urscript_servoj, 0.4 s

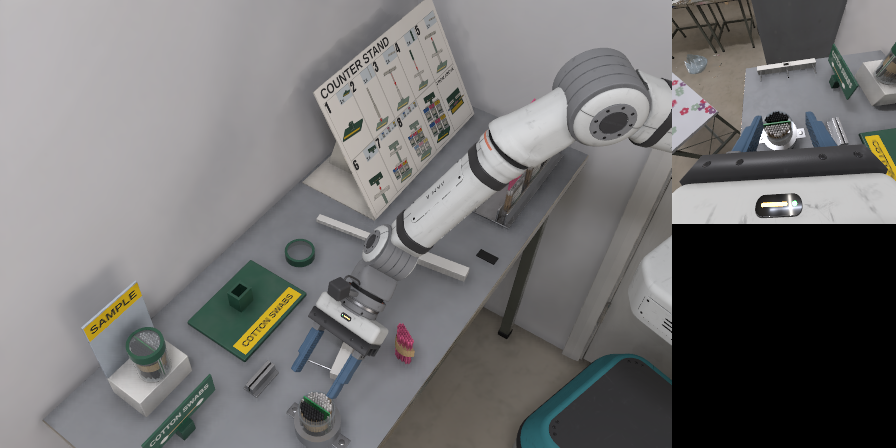R joints -57 61 83 -80 -35 46, 357 691 869, -17 78 -60, 98 22 0, 61. Torso joints 546. Camera -90 989 1827, 53 -40 -75, -61 -79 -1
servoj([-0.9944, 1.0582, 1.4523, -1.3941, -0.6192, 0.8087])
rq_move(114)
set_torso([0.546])

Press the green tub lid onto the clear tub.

servoj([-0.9123, 1.0047, 1.5711, -1.0780, -0.5384, 0.6242])
rq_move(70)
